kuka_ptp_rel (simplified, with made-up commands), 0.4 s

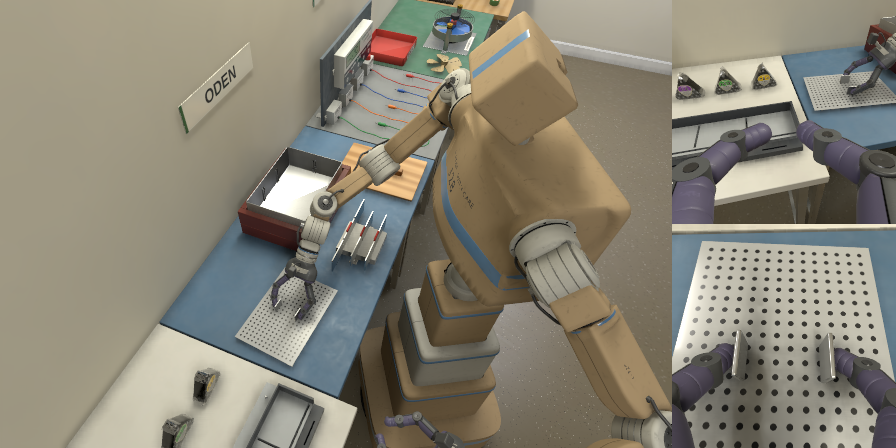R joints 39 2 -43 50 -35 -25 113, 515 12 30, 40 57 -72, 82 -58 0, 67, tips 0 -43 146, 0 41 147. L joints -42 52 50 110 -52 28 135, 340 430 259, 72 -60 -34, -64 -77 0, 18, tips 0 18 146, 0 -17 146. Torso joints 644. Base. Camera 473 670 1150, -9 -64 -76, -99 13 1

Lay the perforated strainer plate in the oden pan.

R: PTP_REL {A1 -0.02, A2 0.02, A3 0.00, A4 0.05, A5 0.00, A6 -0.02, A7 0.01}
R: GRIP(46.4)
R: SET_thumb({thumb_x 0.0, thumb_y 33.6, thumb_z -10.2})
R: SET_index({index_x 0.0, index_y -48.2, index_z -18.4})
L: GRIP(17.4)
